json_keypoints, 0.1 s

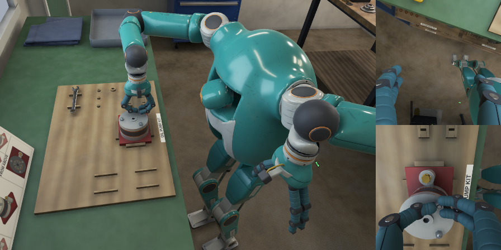R 366 -169 88, 0 0 -100, -98 20 0, 2, tips 0 -11 129, 12 7 130, -12 9 131. L 233 399 265, 1 0 -100, 0 -100 0, 126, tips 0 75 145, 12 -74 147, -12 -74 147. Base. Camera 602 619 822, -36 -62 -69, -90 43 7
{"right": {"points": [365.1, -169.9, 207.9, 376.5, -171.6, 88.0, 354.8, -167.2, 87.9], "thumb": [0.0, -11.3, 129.2], "index": [11.5, 7.2, 130.1], "middle": [-11.5, 8.8, 130.7]}, "left": {"points": [231.6, 398.5, 384.9, 232.8, 325.9, 264.6, 232.9, 472.0, 265.1], "thumb": [0.0, 75.1, 145.4], "index": [11.5, -74.0, 146.6], "middle": [-11.5, -74.0, 146.5]}, "base": [0.0, 0.0, 0.000]}

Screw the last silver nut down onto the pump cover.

{"right": {"points": [365.2, -170.7, 207.0, 373.7, -176.9, 87.1, 358.2, -164.3, 87.0], "thumb": [0.0, -5.7, 126.1], "index": [11.5, 2.9, 127.9], "middle": [-11.5, 2.6, 127.5]}, "left": {"points": [231.8, 398.5, 384.9, 233.0, 325.8, 264.6, 233.1, 471.9, 265.1]}, "base": [0.0, -0.1, 0.000]}
